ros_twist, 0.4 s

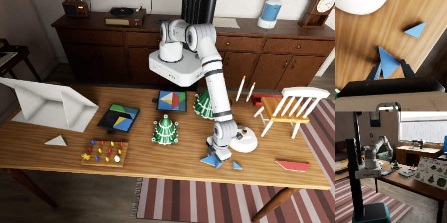R 409 586 15, 0 0 -100, 39 92 0, 55. Base. Camera 890 721 774, -53 -47 -71, -68 74 2

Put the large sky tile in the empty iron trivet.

twist: {linear: {x: 0.000, y: 0.000, z: 0.013}, angular: {x: 0.00, y: 0.00, z: 0.00}}
gripper: {position: 0.044}
cmd_vel: {linear: {x: 0.000, y: 0.000}, angular: {z: 0.000}}
